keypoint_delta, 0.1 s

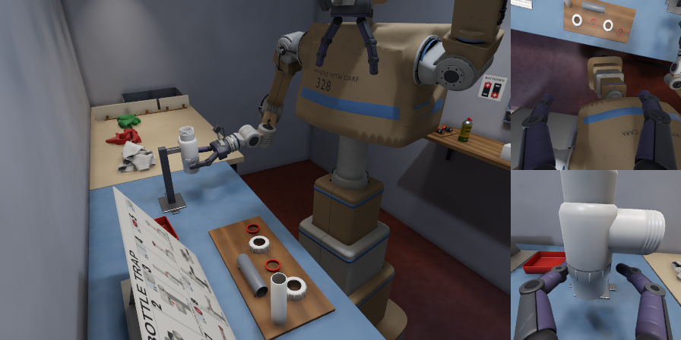R -239 459 969, -87 17 -47, -47 0 88, 66, tips 0 -44 146, 0 39 146. L 197 121 739, 0 100 0, -61 0 79, 126, tips 0 75 146, 0 -74 147. Base. Camera 592, -1 46 89, 100 3 0

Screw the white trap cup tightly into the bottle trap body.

R515500517501499497497499504t500501500i500503500 L500500501500500500500500500 B500500500
